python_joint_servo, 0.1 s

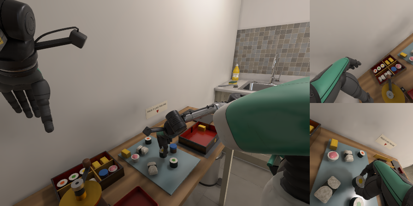R joints 119 33 -92 113 66 -99 100, 528 -68 56, 0 -1 -100, 92 -40 0, 18, tips 15 24 124, 15 70 125, 6 44 70, -10 40 62, -21 40 56. L joints 144 54 -79 81 -91 102 -152, 541 301 348, 1 0 -100, -100 0 -1, 96, tips 15 12 123, 21 -106 124, 4 -106 125, -13 -107 122, -28 -104 102. Torso joints 138. Camera 130 309 488, 71 -61 -34, -66 -75 -5
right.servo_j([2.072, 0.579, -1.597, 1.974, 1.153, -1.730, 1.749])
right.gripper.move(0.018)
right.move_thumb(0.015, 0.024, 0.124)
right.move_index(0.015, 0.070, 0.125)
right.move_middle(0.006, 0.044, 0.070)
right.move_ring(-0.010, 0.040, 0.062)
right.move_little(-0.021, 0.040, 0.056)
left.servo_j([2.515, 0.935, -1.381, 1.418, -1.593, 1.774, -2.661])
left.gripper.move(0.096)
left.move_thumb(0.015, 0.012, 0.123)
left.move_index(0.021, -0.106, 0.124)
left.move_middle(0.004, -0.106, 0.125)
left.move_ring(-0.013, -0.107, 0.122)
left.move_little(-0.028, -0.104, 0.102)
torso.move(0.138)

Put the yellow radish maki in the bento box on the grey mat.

right.servo_j([2.122, 0.696, -1.552, 2.017, 1.202, -1.707, 1.602])
right.gripper.move(0.003)
right.move_thumb(0.015, 0.028, 0.124)
right.move_index(0.015, 0.065, 0.124)
right.move_ring(-0.010, 0.041, 0.061)
right.move_little(-0.021, 0.040, 0.055)
left.servo_j([2.516, 0.933, -1.381, 1.419, -1.593, 1.775, -2.659])
